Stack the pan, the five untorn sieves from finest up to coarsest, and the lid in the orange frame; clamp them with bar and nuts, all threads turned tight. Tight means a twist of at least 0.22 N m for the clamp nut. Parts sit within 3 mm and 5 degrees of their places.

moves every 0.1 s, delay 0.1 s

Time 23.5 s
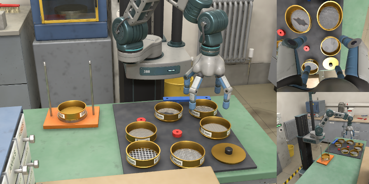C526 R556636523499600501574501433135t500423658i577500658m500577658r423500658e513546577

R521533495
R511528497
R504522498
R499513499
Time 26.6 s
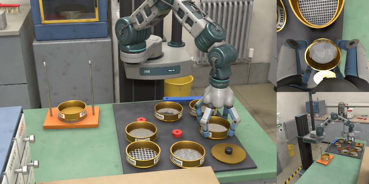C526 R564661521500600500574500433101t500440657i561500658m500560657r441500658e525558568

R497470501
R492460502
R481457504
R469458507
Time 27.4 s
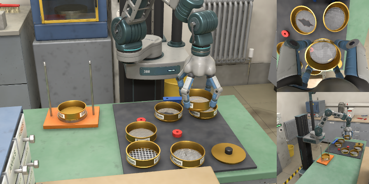C526 R542633526500600500574500433101t500440657i561500658m500560657r441500658e504543582

R448473511
R450474511
R451475511
R450474511
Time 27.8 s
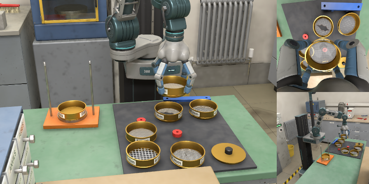C526 R524624530500600499574499433101t500440657i561500658m500560657r441500658e493539591

R449474511
R448474511
R448474511
R449474511
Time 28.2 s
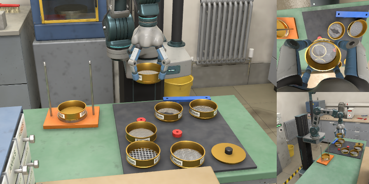C526 R502613535500600500574499433101t500440657i561500658m500560657r441500658e482536602

R450475511
R449475511
R449476511
R448478511
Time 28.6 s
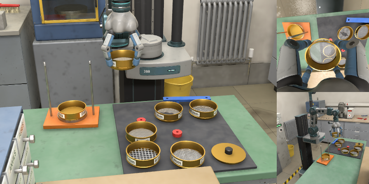C526 R479601540500600500574499433101t500440657i561500658m500560657r441500658e474534612

R447480511
R446483511
R446488511
R445493512
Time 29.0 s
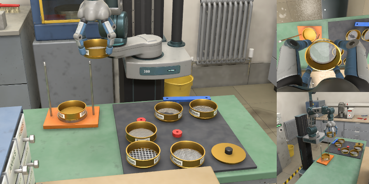C526 R459595544500600500574500433101t500440657i561500658m500560657r441500658e470534615

R447504511e483504502
R451518511
R463534508
R479547504
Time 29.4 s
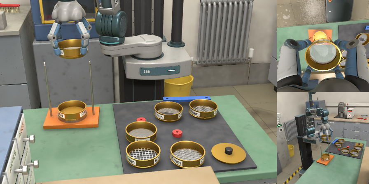C526 R438599549501600500574500433101t500440657i561500658m500560657r441500658e464536616

R492555501
R499557500
R501557500
R502557500
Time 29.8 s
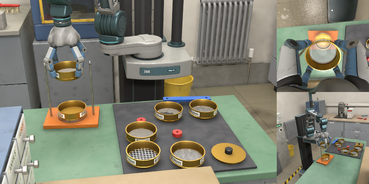C526 R434621550500600500574500433101t500440657i561500658m500560657r441500658e460537615

R502554500
R501547500
R501538499
R501529500e493509490
